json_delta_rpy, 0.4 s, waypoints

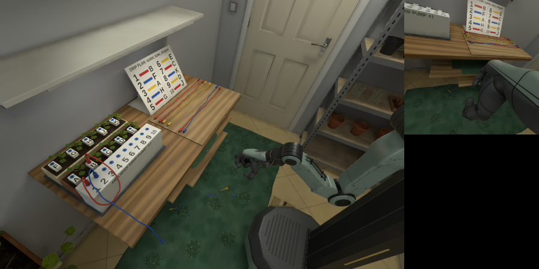R 495 107 853, 14 29 -95, 83 -56 -5, 18, tips 22 29 128, 23 81 131, 8 52 90, -13 49 79. Base. Camera 476 675 1613, 27 -64 -72, -88 -47 9

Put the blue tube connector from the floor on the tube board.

{"arm": {"position": {"x": -5.4, "y": -77.8, "z": -62.4}, "rotation": {"roll": -3.7, "pitch": 2.2, "yaw": -6.0}, "grip": 0.14, "thumb": {"thumb_x": 0.0, "thumb_y": 1.7, "thumb_z": 0.5}, "index": {"index_x": 0.1, "index_y": -1.9, "index_z": 0.0}, "middle": {"middle_x": 0.0, "middle_y": 0.0, "middle_z": -0.5}, "ring": {"ring_x": 0.0, "ring_y": 0.0, "ring_z": 0.9}}, "base": {"forward": -0.2, "left": 0.0, "turn_left": 0.0}}
